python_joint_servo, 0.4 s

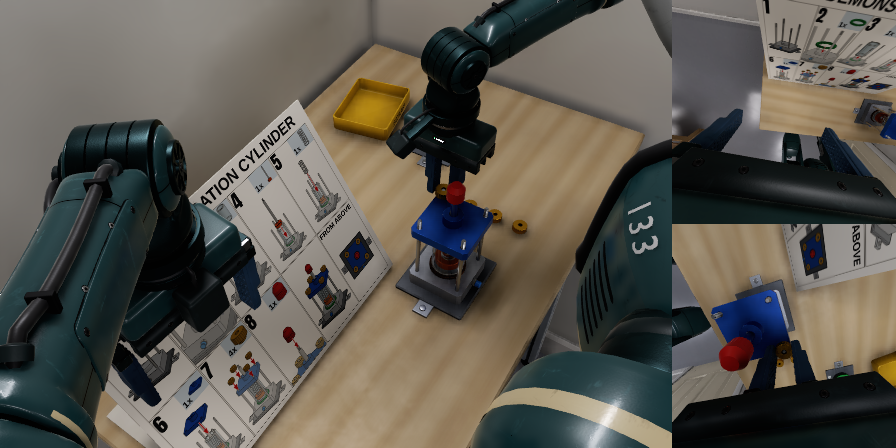R joints 86 44 -97 115 83 -82 -21, 398 -156 150, 0 0 -100, 100 4 0, 22. L joints -32 128 40 117 119 -77 47, 384 262 316, 0 0 -100, 0 -100 0, 110. Torso joints 493. Base. Camera 88 381 794, 46 -47 -76, -76 -64 -6
right.servo_j([1.502, 0.774, -1.692, 2.010, 1.457, -1.439, -0.363])
right.gripper.move(0.022)
left.servo_j([-0.556, 2.238, 0.691, 2.045, 2.081, -1.345, 0.816])
left.gripper.move(0.110)
torso.move(0.493)
base.move(0.000, 0.000, 0.000)

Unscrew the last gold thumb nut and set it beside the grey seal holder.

right.servo_j([1.533, 0.772, -1.728, 2.016, 1.459, -1.420, -1.293])
right.gripper.move(0.000)
left.servo_j([-0.556, 2.239, 0.692, 2.044, 2.082, -1.346, 0.816])
